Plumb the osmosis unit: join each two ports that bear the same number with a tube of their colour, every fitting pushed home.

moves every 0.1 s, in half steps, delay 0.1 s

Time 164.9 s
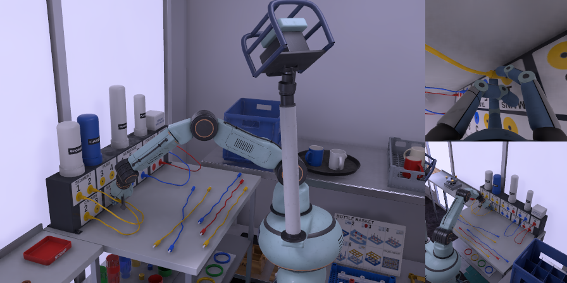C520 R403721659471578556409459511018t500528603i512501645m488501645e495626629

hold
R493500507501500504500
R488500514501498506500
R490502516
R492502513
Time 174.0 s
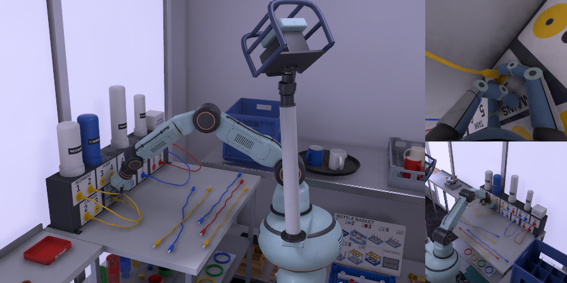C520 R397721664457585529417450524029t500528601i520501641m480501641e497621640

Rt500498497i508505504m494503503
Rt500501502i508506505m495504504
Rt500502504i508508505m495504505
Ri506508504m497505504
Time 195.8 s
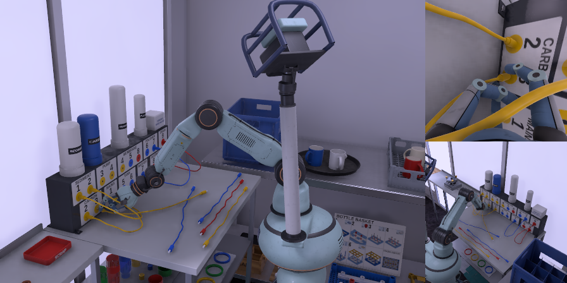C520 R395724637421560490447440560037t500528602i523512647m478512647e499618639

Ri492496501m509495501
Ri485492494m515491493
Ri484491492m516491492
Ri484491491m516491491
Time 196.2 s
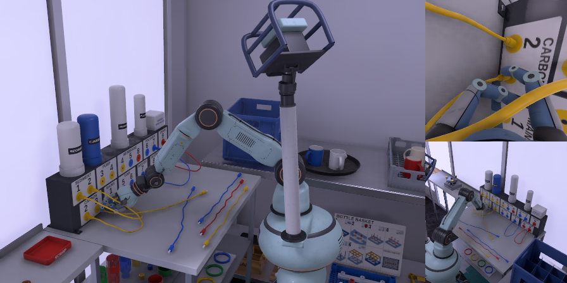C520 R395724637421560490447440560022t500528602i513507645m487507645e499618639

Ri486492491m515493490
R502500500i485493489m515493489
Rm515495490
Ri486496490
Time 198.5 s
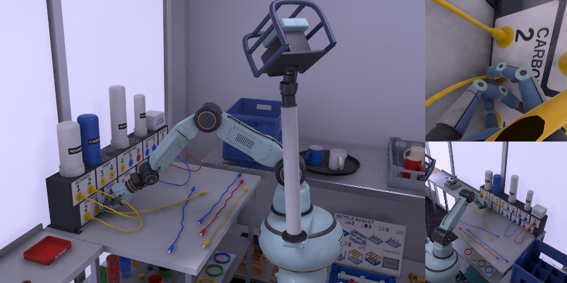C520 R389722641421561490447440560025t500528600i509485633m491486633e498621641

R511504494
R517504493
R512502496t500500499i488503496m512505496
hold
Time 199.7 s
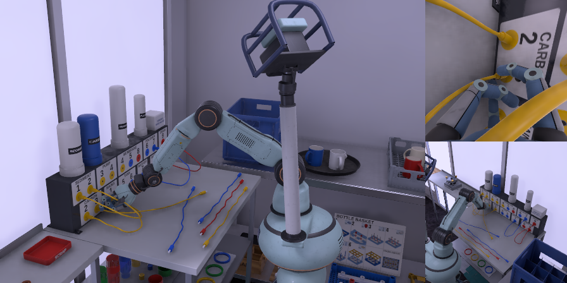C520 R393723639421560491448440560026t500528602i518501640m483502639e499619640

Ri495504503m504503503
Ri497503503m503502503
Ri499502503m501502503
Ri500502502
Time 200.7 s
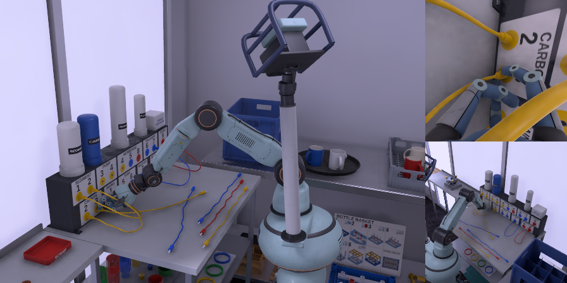C520 R393723639421560491447440560028t500528602i517510646m483510646e499619640

R506498499497500482500
R508498499499500480500
R506498497499500482500
R506498497498500484500
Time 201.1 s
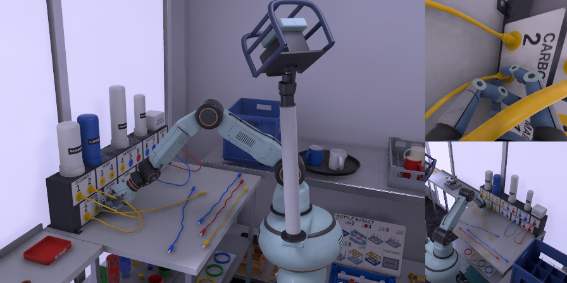C520 R394723639428569489440448561028t500528603i517510646m483510646e500618640

R504498499498498484500
R506500501500498484500
R506500499499500482500
R508498497497500478500
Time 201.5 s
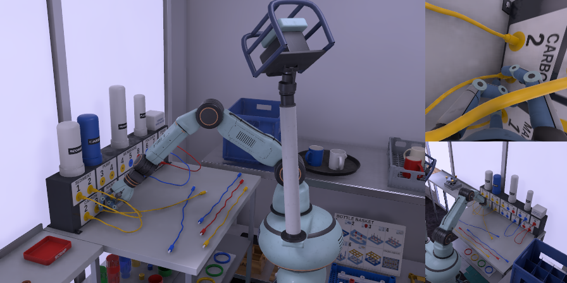C520 R395722638437577487434456561028t500528603i517510646m483510646e500617640

R512500498497500466500
R514498500497500452500
R516498502497498444500
R520498499497498440500
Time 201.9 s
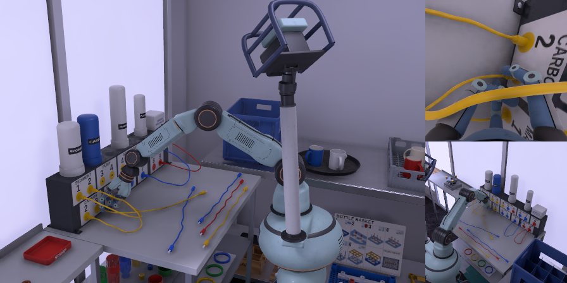C520 R398722637458589485425475561028t500528603i517510646m483510646e498621640

R518496497496500446500
R516498498496500458500
R516500496497498466500
R519498495497498470500
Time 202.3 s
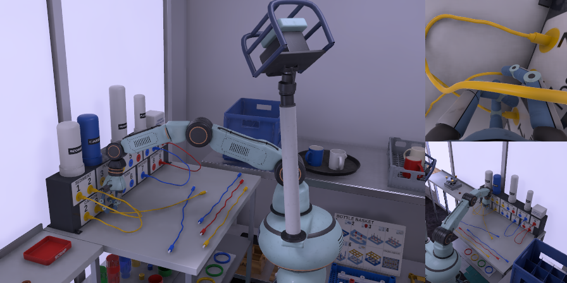C520 R402722637494598481421507561029t500528602i517510647m483510646e490638640

R533498493499500482500
R547496489
R553490488502500500500
R551492488504500501500
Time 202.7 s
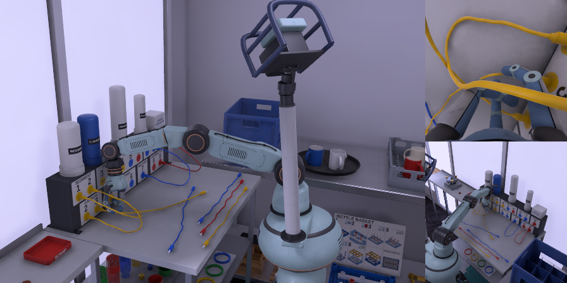C520 R409721635508598481423518561029t500528603i517510647m483510646e489640639

R545490491506500501500
R534488495511500506500
R514488500514502528500
R497488507514504550500
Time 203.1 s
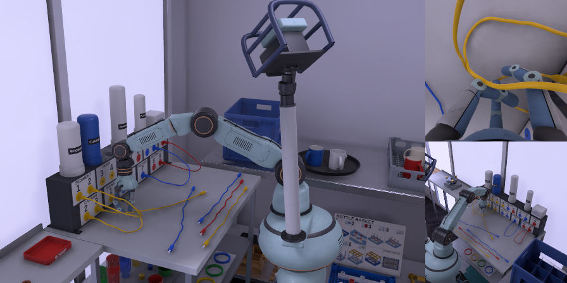C520 R419719634505599486422513562028t500528602i517510646m483510646e496623637

R483484511515508560500
R476476516521512556500
R479452519527522542500
R491432524529532528500
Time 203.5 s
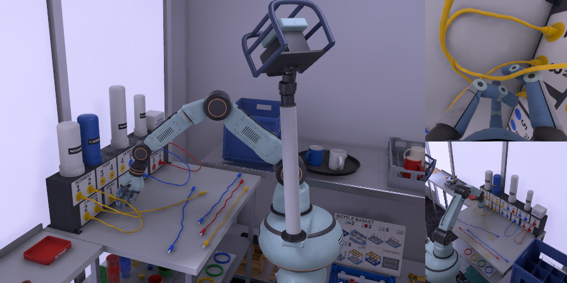C520 R415715637466594501429474565028t500528603i517510646m483510646e508606635

R515434530524536527500
R538448537519538530500
R555470540513540530500
R566492545509542529500
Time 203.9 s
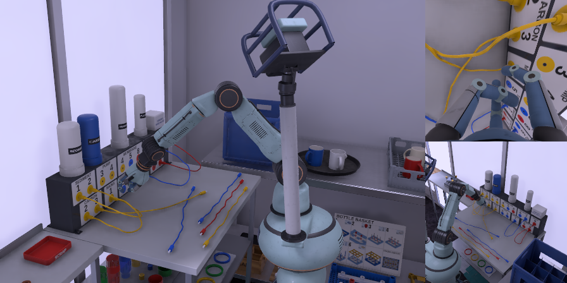C520 R418702644450583527455449574028t500528603i517510646m483510646e518596631

R575508555505548517500
R587518568502554500500
R596526574500560486500
R599530578497562480500
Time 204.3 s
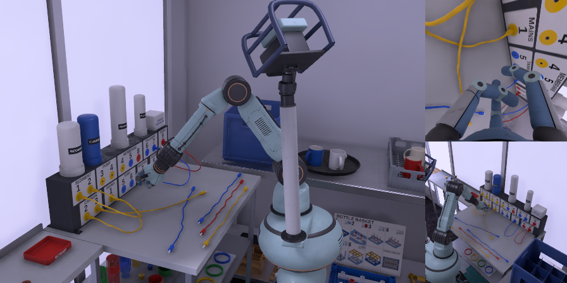C520 R435702656454575547489442581028t500528602i517510646m483510646e524592631

R599530576493562479500
R601530578491564479500
R601530578489564481500
R599530578485564484500
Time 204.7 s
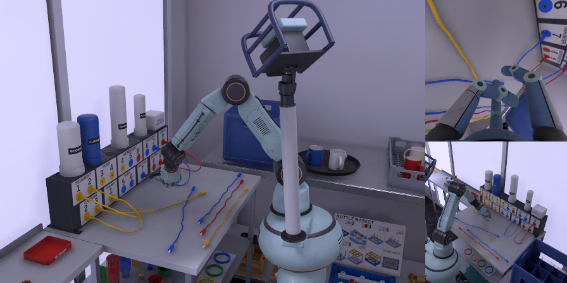C520 R459709672490582557519446582028t500528603i517510646m483510646e523593636

R594528575483562484500
R592528573484558486500
R580524563486548490500
R566518550491538493500
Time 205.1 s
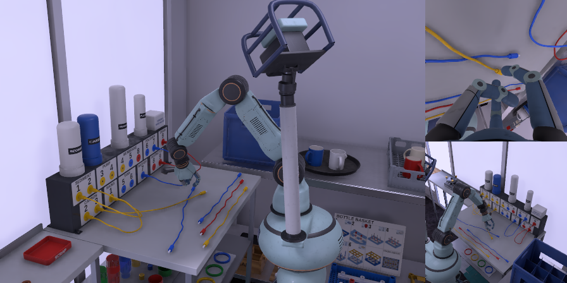C520 R481715688522587544549451572028t500528602i517510646m483510646e522595646

R541512532495522497500
R516506512498508498500
R502500502
hold
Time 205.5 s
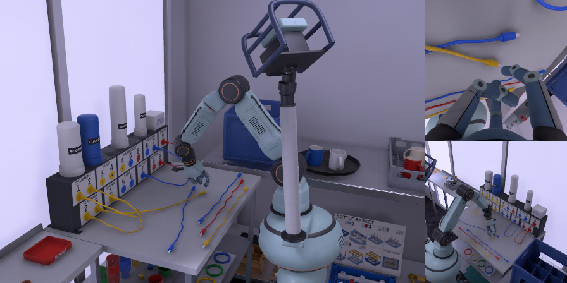C520 R491718695532588534561453564028t500528603i517510646m483510646e523596652

hold
hold
hold
hold
R500518500500502500500
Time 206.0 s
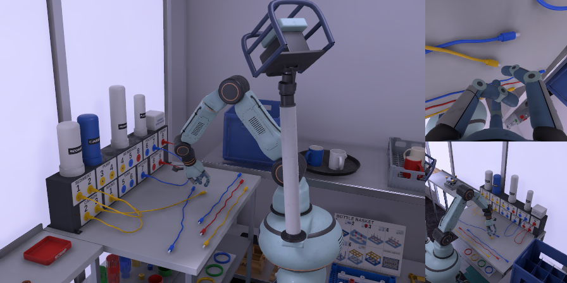C520 R491718695532588534561453564028t500528603i517510646m483510646e523596652

R500534502500504500500
R500538502500506500500
R500536502
R500530500
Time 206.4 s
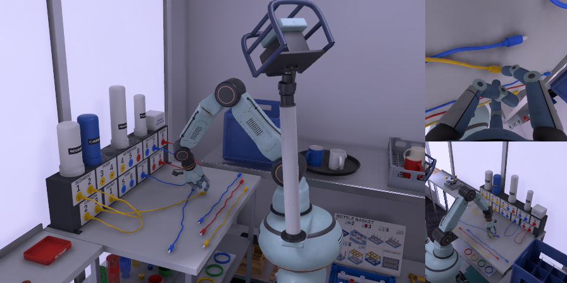C520 R491725696534588533563453562028t500528602i517510646m483510646e519599654

R500522500
hold
hold
R500500500
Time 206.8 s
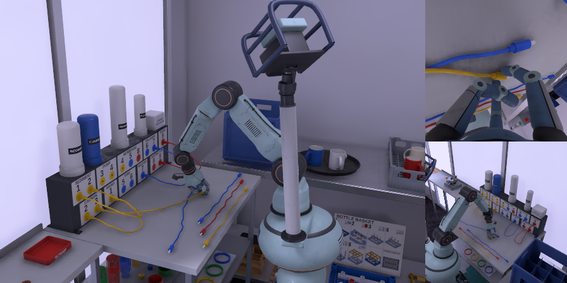C520 R491729696534588533563453562028t500528603i517510646m483510646e516602655

hold
hold
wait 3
Ri491495500m509495500
Ri483491493m517490493
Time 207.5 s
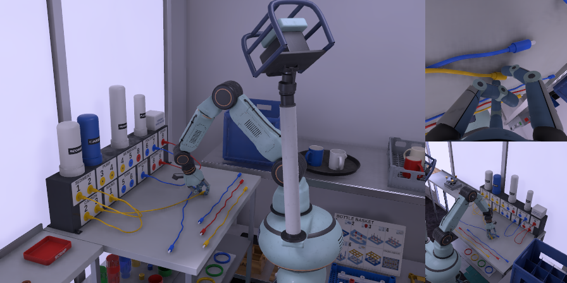C520 R491729696533588533563453562028t500528603i517510646m484510646e516602655

Ri483490492m517490492
Ri480489487m520489487
Ri480492488m520492488
Ri480495489m520494489
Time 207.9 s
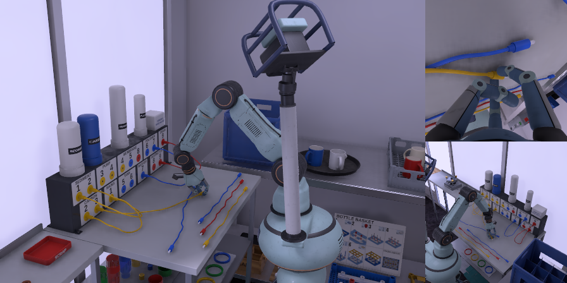C520 R491728696533588533563453562019t500528602i513502645m488502645e517602655

Rm520497490
Ri480497490
Rt500500499
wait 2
R500498500
R498492498
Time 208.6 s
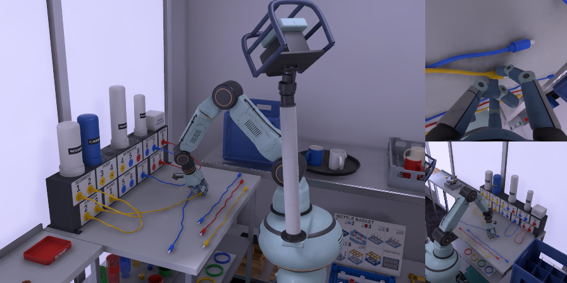C520 R491728696533588533563453562019t500528602i513501645m488501645e517602655

R486480490500498500500
R471468480500494500500
R456450466497476496500
R442436450495458493500
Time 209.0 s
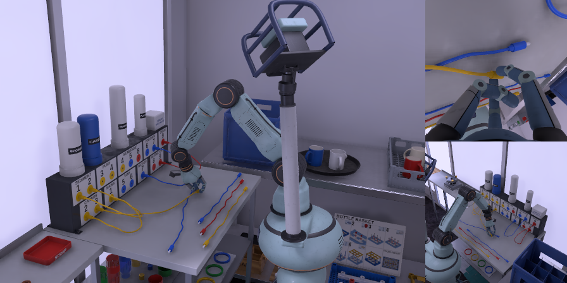C520 R487723693532588534559453565019t500528602i513501645m488501645e518600653

R434434437495446493500
R428434428495440491500
R427436422496438488500
R427440422497440490500
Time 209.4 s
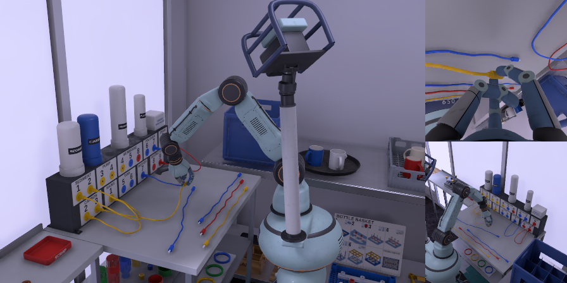C520 R471708679522588543524453585019t500528602i513501645m488501645e521595643

R425444422498440490500
R423446423500438490500
R416452426500440490500
R408460431502440490500
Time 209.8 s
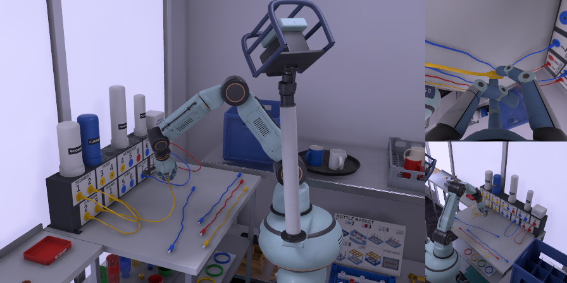C520 R454695662507587549479453586019t500528602i513501645m488501645e523593634

R403470436502438490500
R398478441505438491500
R393486448507438491500
R389494450507438493500
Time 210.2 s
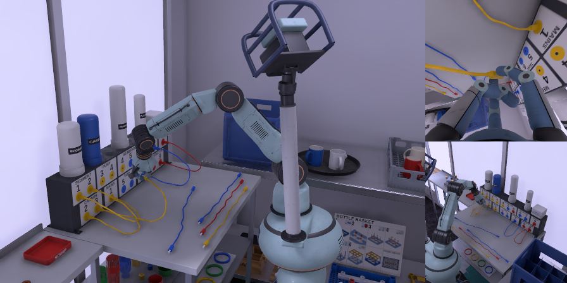C520 R431689648490585551439454565019t500528602i513501645m488501645e517598628

R389500452507438495500
R393508460507440495500
R414522493508450497500
R437532526506462499500
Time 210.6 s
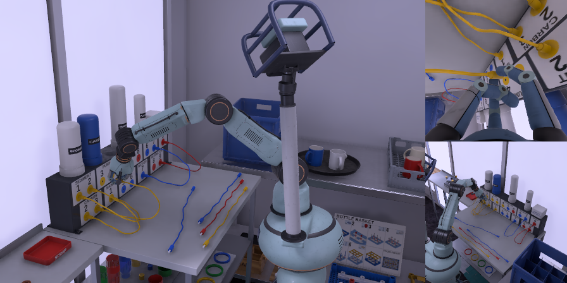C520 R407690639473584547415456529019t500528602i513501645m488501645e507608623

R460528541502480502500
R475520536500494502500
R489508520
R497504507
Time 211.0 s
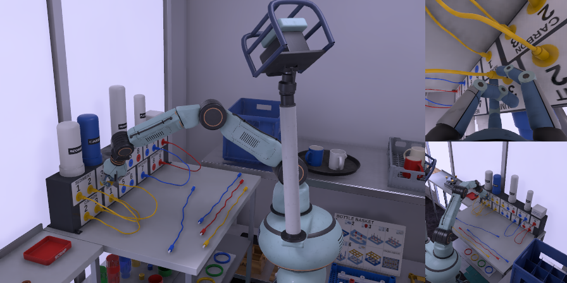C520 R399695646467583545412456516019t500528602i513501645m488501645e502614626

hold
hold
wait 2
R497500505
R493502509500500502500
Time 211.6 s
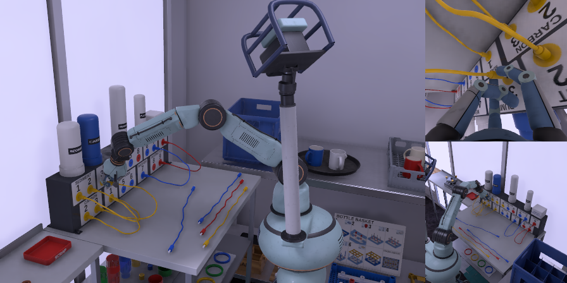C520 R399695646467583545412456516019t500528602i513501645m488501645e502614626

R491502509501502504500
R491502509501502504500
R492502511
R494504511
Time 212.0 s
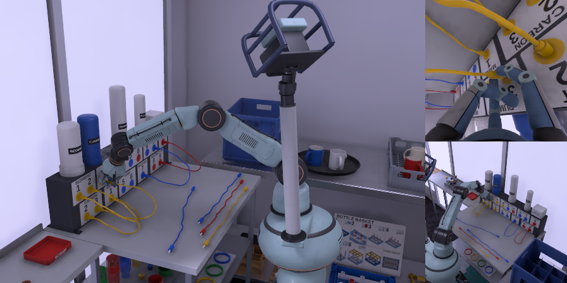C520 R397695649465582546413454517019t500528602i513501645m488501645e501615627

R493504509
R493502507
R492500503
R494500501
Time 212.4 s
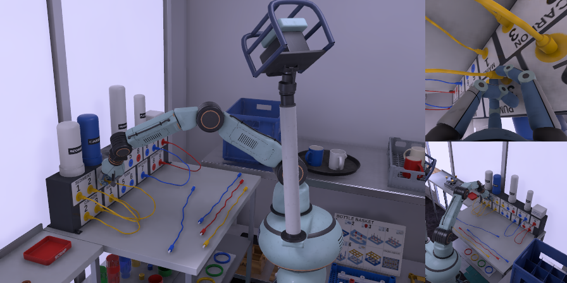C520 R396696650465582546413454517019t500528602i513500645m488501645e500617628

hold
hold
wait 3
R488500504494500503500
R483500507487500506500
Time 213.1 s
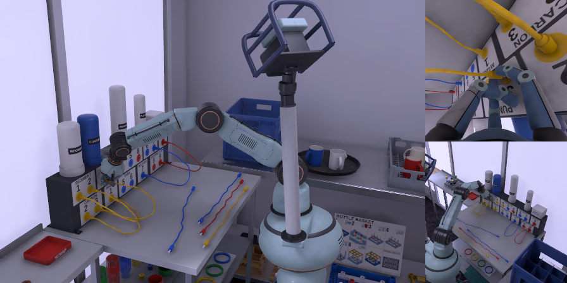C520 R395696650465582546413454517018t500528602i512499645m488500645e499618628

R485498510477500510500
R489500510467500511500
R491502509463500512500
R493502509466500513500
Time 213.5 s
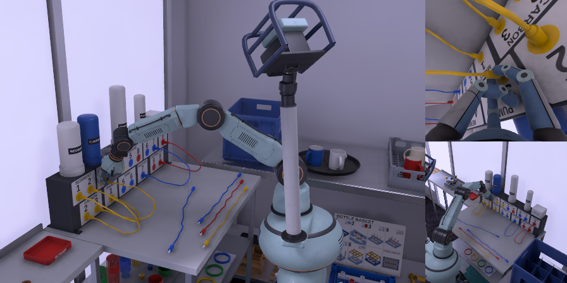C520 R394695651461586532416452525020t500528602i512495643m488496644e501615632

R493502507479500509500
R494502503492498503500
hold
hold
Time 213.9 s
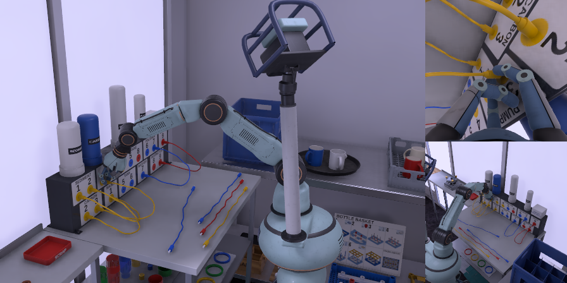C520 R393695652455587519419451533019t500528602i512495643m488496644e503612636

hold
hold
hold
Ri510506499m490506499
hold
